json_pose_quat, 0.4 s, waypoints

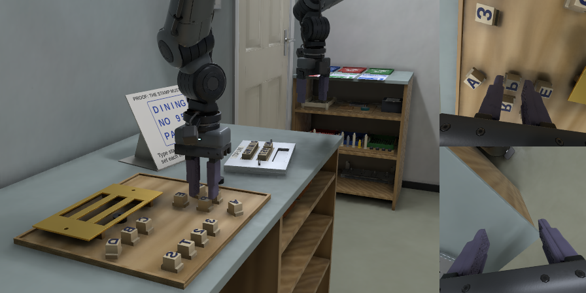R 249 -309 113, 0 0 -100, -59 -81 0, 74. L 275 388 49, 0 0 -100, 100 5 0, 29. Base. Camera -116 1145 382, 41 -87 -28, -91 -42 -1
{"right": {"position": [0.249, -0.309, 0.113], "rotation": [0.001, 0.951, -0.308, 0.000], "gripper": 0.074}, "left": {"position": [0.275, 0.388, 0.049], "rotation": [0.000, -0.689, -0.725, 0.002], "gripper": 0.029}, "base": [0.000, 0.000, 0.000]}

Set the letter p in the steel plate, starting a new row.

{"left": {"position": [0.275, 0.388, 0.030], "rotation": [-0.001, -0.708, -0.706, -0.002]}}
